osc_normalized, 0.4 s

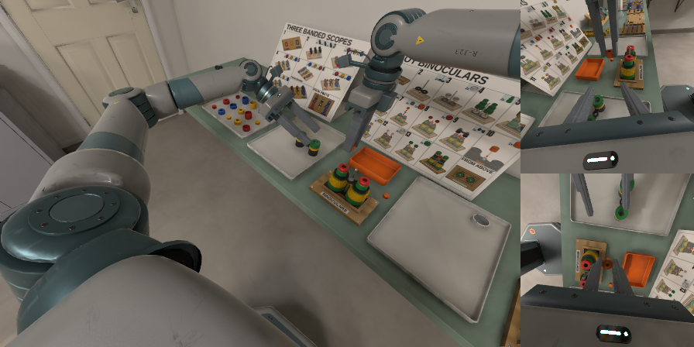R 617 120 131, -2 0 -100, 98 -19 -2, 24. L 622 243 105, 10 -86 -51, -99 -12 -1, 64. Base. Camera 118 51 496, 53 41 -74, 61 -79 0

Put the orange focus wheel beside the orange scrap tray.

[0.139, 0.095, -0.489, 0.000, 0.000, 0.000, 1.00, -0.294, -0.333, -0.145, 0.005, -0.002, -0.003, 0.00, 0.000, 0.000, 0.000]
